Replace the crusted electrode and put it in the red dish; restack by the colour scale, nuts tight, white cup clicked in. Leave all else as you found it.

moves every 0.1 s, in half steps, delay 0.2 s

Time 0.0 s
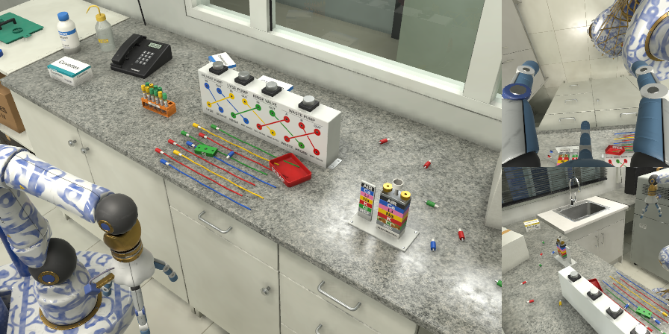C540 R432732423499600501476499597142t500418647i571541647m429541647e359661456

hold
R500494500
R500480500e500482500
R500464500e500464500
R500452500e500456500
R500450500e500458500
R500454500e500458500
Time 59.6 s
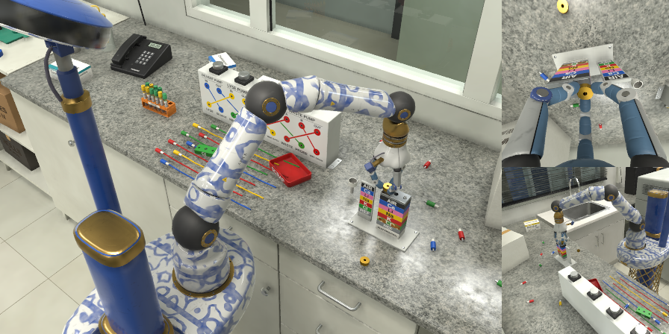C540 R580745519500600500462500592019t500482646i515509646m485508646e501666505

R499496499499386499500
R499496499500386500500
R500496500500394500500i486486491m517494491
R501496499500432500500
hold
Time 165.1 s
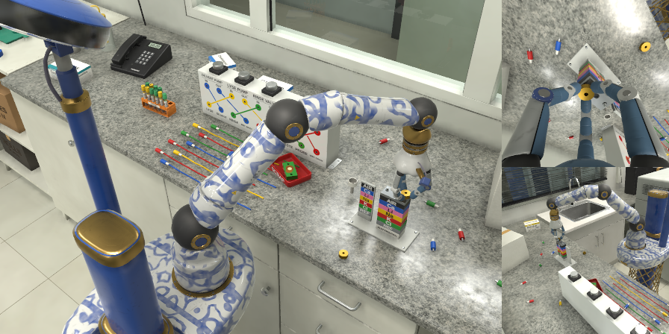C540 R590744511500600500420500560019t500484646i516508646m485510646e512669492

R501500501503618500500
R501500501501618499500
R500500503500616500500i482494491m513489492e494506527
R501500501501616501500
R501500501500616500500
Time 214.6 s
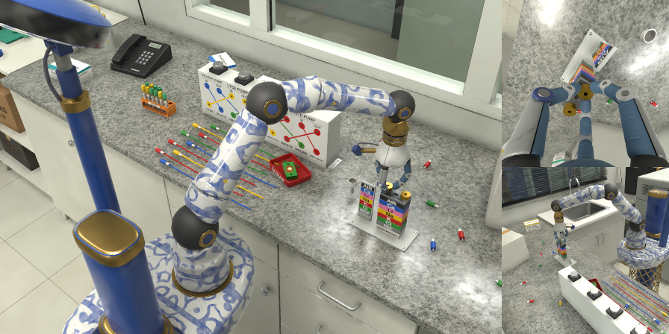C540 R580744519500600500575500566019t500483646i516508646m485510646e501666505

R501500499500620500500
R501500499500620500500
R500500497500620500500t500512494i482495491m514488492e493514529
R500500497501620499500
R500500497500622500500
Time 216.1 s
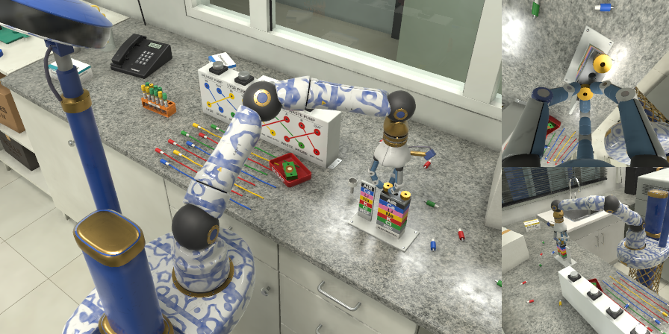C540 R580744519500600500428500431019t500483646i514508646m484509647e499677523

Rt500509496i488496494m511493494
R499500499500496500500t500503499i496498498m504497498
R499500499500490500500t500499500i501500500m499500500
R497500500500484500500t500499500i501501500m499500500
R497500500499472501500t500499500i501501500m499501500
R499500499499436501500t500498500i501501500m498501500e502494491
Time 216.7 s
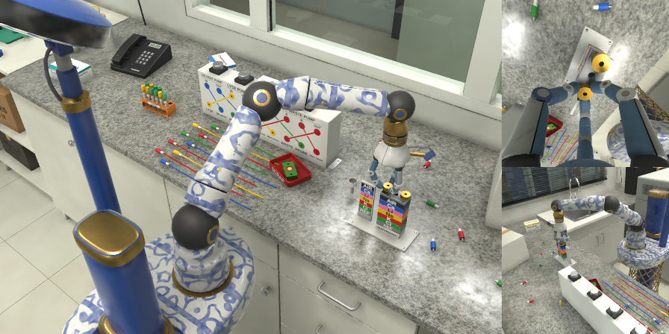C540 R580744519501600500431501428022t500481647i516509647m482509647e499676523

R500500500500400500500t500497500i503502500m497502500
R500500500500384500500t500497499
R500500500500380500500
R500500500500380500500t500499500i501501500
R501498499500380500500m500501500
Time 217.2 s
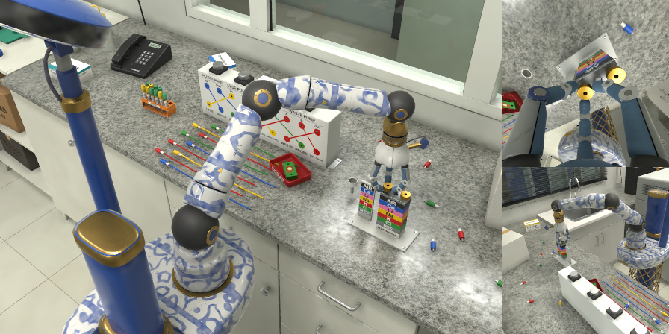C540 R580745519500600500500500400029t500477646i519511647m480511647e499672518

R501498499500380500500e505488477
R500498500500380500500
R499500501499380499500
R500498500499380499500
R501500499499380501500
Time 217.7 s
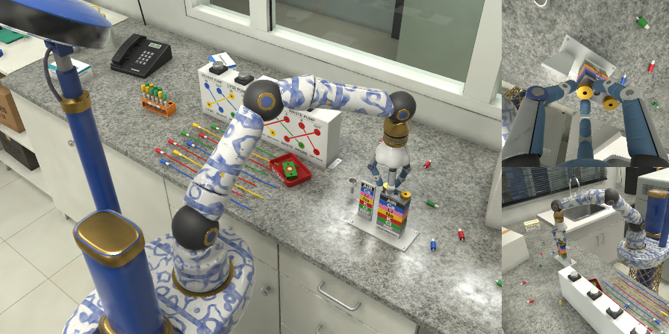C540 R580744519500600500590500456031t500477647i520511647m479512647e500668511

R500500500499380501500
R500500500500380500500
R500498500500378500500
R500498500500378500500e505494483
R500500500499380499500
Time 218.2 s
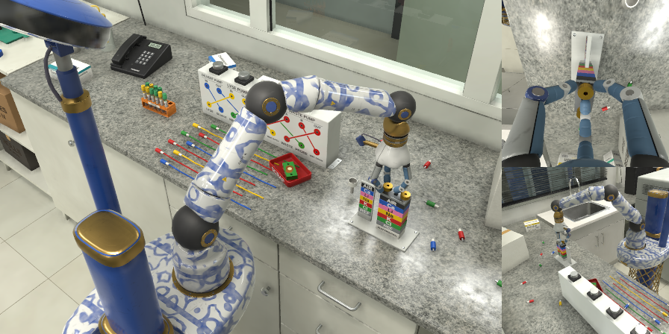C540 R580745519500600500579500561031t500477647i520511647m479512647e502665504

R500500500499380499500
R501498499497378500500
R501498499499380501500
R500500500500380500500
R499500499500380500500
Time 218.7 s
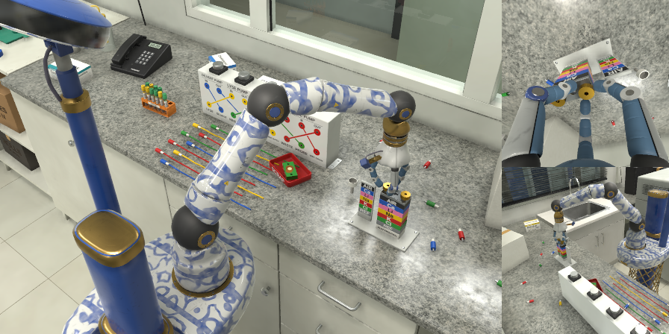C540 R580744519500600499479501598031t500477647i520511647m479512647e504664498

R500500500499380499500
R500500500499380499500
R500500500500388500500
R500498500500430500500
R500498500500474500500
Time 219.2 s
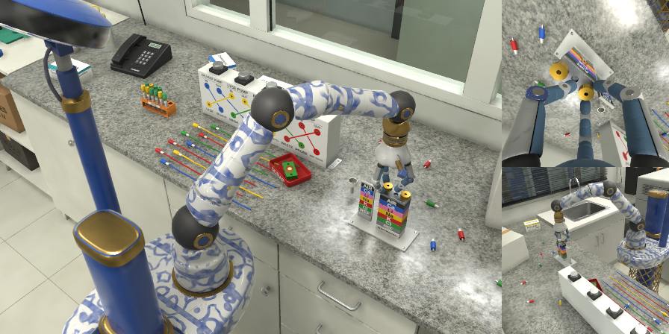C540 R580745519500600500403500525031t500477647i520511647m479512647e505663492

hold
R500500500500500500500
Rt500503500i497498500m503498500
R500500500500502500500t500505500i495497500m505497500
R499500499500504500500t500505500
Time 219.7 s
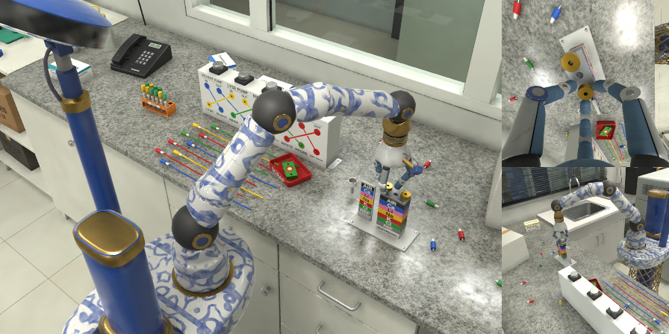C540 R580744519500600500400500504029t500477647i519511647m480512647e506663492

R499500499500508500500t500505500i495497500m505497500
R500500500500510500500t500503500i499500499m501500499
R500500500500516500500t500505498i493497497m508496496
R500500500500526500500t500509495i487493493m514492492
R500500500500562500500e495502517
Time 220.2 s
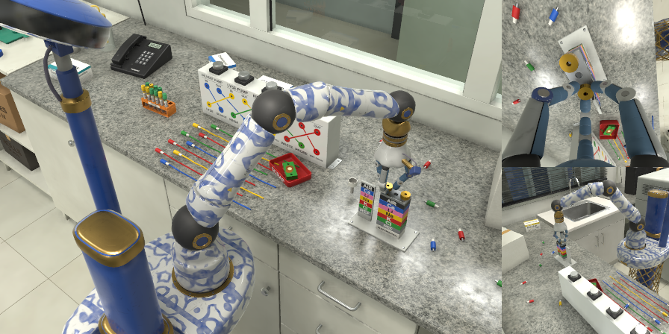C540 R580744519500600500401500512021t500482647i516509647m483510647e505663492

R500500500501598501500
R500498500501618501500i486495493m513491493
R500498500500620500500t500510495i484495492m514490492
R500500500500620500500t500511495i483494491m516489491
R500500500501620499500i482493491
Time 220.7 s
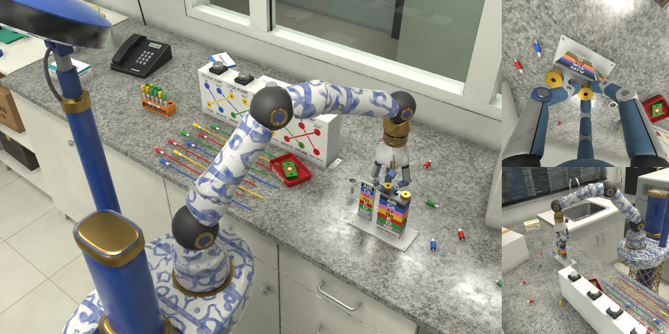C540 R580745519500600500444500583019t500483646i516507646m484510646e504664497

R500498500500620500500i482494491
R501498501500622500500e493508529
R503500500500622500500
R501500499501620499500
R501500499503620500500
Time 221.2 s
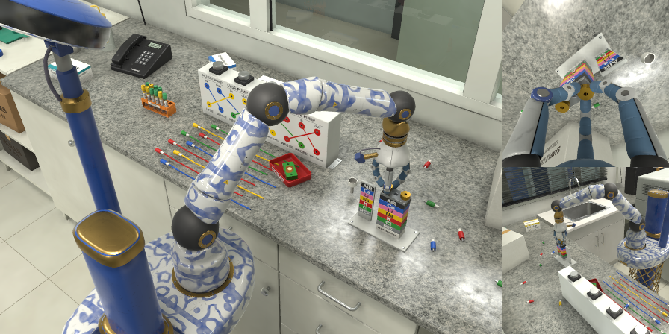C540 R580745519500600500550500587019t500483646i516507646m484509646e502665503

R501500499501620501500i481495491
R501500499500620500500
R501500499500620500500e494512530
R501500499500622500500
R501500499500622500500
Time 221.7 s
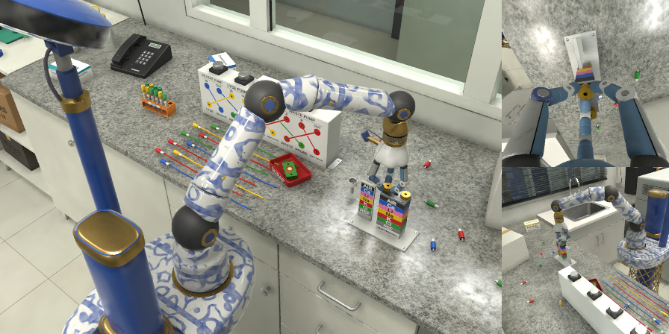C540 R580745519500600500600500494019t500483646i516508646m484509646e501667509

R500500497500620500500
R500500497500620500500
R500500497500620500500t500512494i481496490
R500500497501620499500e494518530
R498500496500620500500
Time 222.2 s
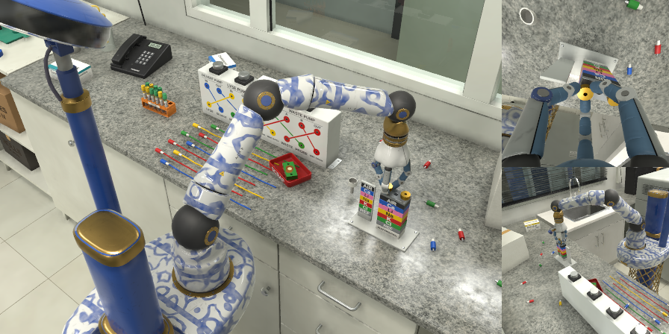C540 R580745519500600500539500408019t500483646i515508646m484509646e500671516

R497500497500620500500
R499500499500622500500
R499500499500612500500
R499500499500570500500
R499500499500526500500
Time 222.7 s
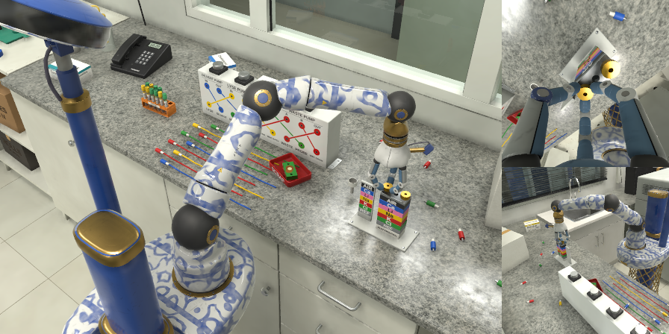C540 R580745519500600500436500423019t500483646i515509646m484509646e499676523

hold
R499500499500500500500
Rt500509496i486496494m513493494
R499500499500496500500t500503499i495499498m504497498
R499500499500490500500t500499500i501500500m499500500
R499500499500484500500t500499500i501501500m499500500
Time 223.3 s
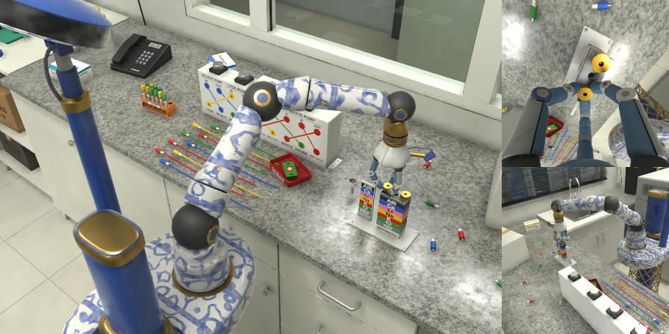C540 R580745519500600500428500431020t500482646i515509646m483509647e499677523

R499500499500472500500t500499500i501501500m499501500e500500500
R500500500500436500500t500498500i502502500m498501500
R499500501499400501500t500498499m498502499
R500498500499384501500i502502500m498501500
R501498499500380500500t500498500i502501500m499501500
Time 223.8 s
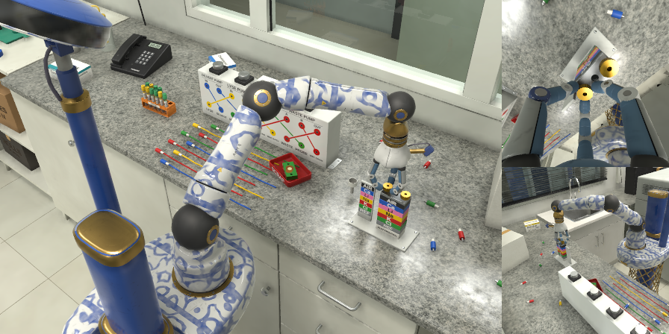C540 R580745519500600500467500405026t500479646i518510646m481510647e499675521

R500500500500380500500i502501500
R500500500500378500500m500501500
R500498500500378500500e502486477
R500498500500380500500
R500500500500380500500
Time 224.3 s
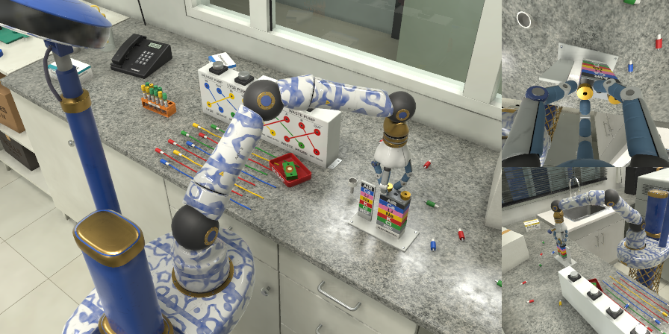C540 R580745519500600500571500429030t500477646i520512647m480511647e500670514

R500500500500380500500
R500498500500380500500
R500498500500380500500
R500500500500380500500
R500500500499380499500e505494483
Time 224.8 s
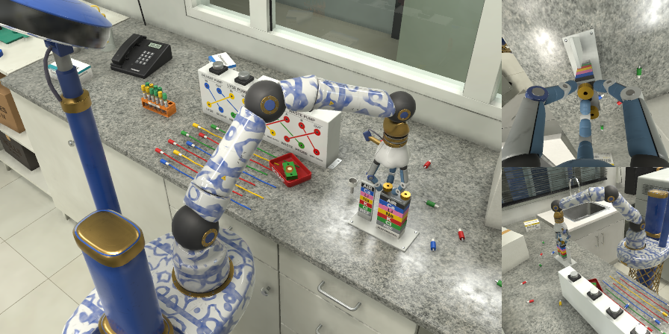C540 R580745519500600500595500532030t500477646i520512647m480512647e501666506

R500498500499380499500
R500500500499380501500
R501500499499378501500
R500500500500380500500
R499498501499380499500
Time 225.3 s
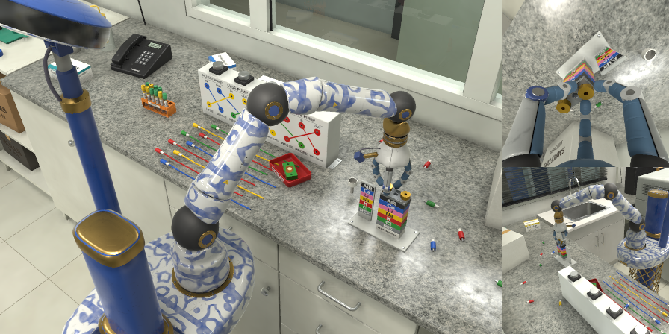C540 R580745519500600500512500599030t500477646i520512647m480512647e503665501

R500498500499378499500
R500500500500380500500
R500500500500380500500
R500500500499378499500e505498486
R500498500499386499500
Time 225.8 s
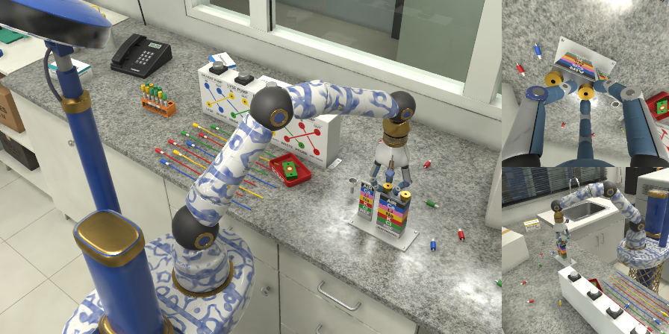C540 R580745519500600500417500555030t500477646i520512647m480512647e505664494

R500498500500428500500
hold
hold
R499500501500500500500
hold
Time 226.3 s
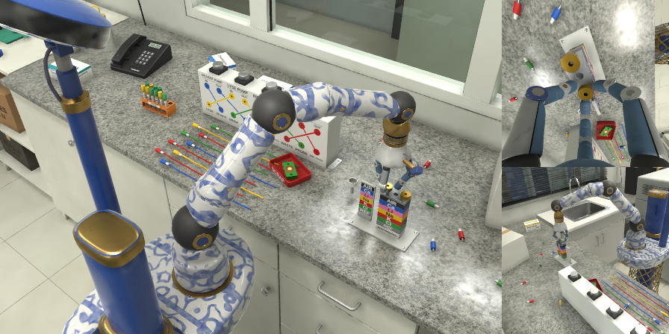C540 R580745519500600500400500504030t500477646i520512647m480512647e505663492

Rt500502500i498499500m502499500
R500500500500502500500t500504500i496498500m504498500
R500500500500504500500t500504500
R500500500500508500500t500504500i496498500m504497500
R500500500500510500500t500504500i496497500m501500500
R500500500500516500500t500502500i499500500
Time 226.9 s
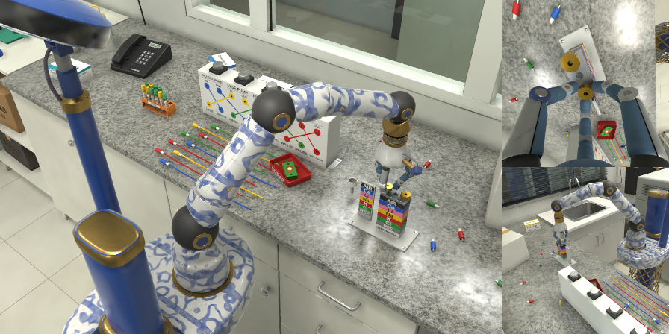C540 R580745519500600500400500507023t500481646i517510647m483510647e505663492

R500500500500526500500t500504498i494497497m507496497
R500500500500562500500t500508496i489494494m512492494
R500500500500598500500t500508496i487494493m512491493
R500500500501618501500t500508496i487494493m512491493
R500500500501620501500t500509496i486493493m513491493
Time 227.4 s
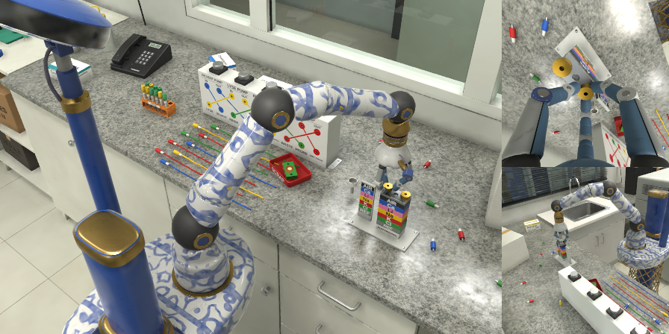C540 R580745519500600500414500550019t500483646i516509646m485510646e505664495

R500500500500622500500t500511495i484492492m515491492
R500500500500620500500i484492491m515490491e491504527
R500500500500620500500
R500500500500622500500
R501498499501622499500
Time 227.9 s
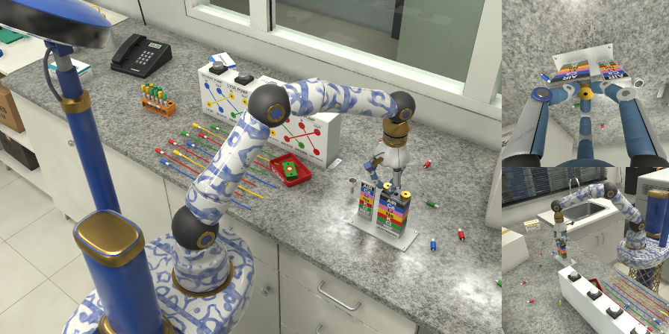C540 R580745519500600500507500600019t500483646i515508646m485509646e503665501

R501500499503620500500
R501500499501620501500
R501500499500620500500
R500500500500620500500e491510530
R500500500501620499500
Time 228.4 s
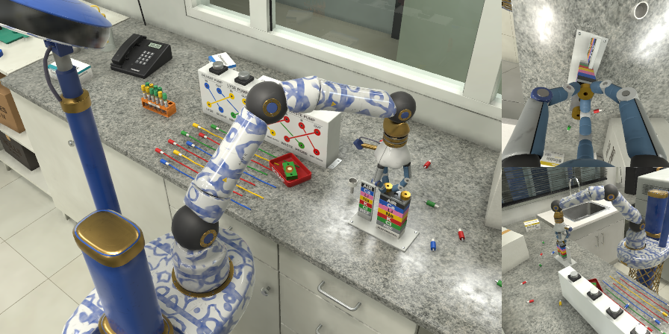C540 R580745519500600500593500537019t500483646i516508646m485509646e502666506

R501500499500620500500
R501500499500620500500
R501500499500620500500
R499500499501620499500
R499500499501622499500t500512494i484493492m515491492e494518530
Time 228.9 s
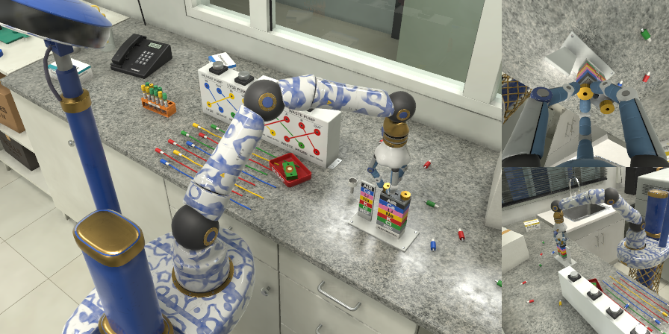C540 R580745519500600500575500434019t500482646i515508646m485508646e500670513

R501500499500622500500
R500500500500620500500
R499500499500620500500
R499500499500620500500
R500500500500612500500
